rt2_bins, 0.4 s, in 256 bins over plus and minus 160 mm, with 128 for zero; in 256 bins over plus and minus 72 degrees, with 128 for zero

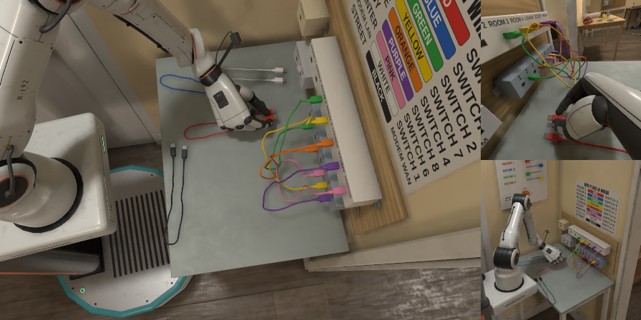R 619 131 51, 67 -7 -74, -12 -99 -2, 0, tips 20 51 176, 23 81 178, 9 64 90, -14 60 80, -31 60 72. Camera 451 -270 920, 7 32 -95, 97 -24 -1

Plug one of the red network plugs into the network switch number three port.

0 109 127 194 128 128 128 255 128 128 128 128 128 128 128 128 128 128 129 127 128 128 128
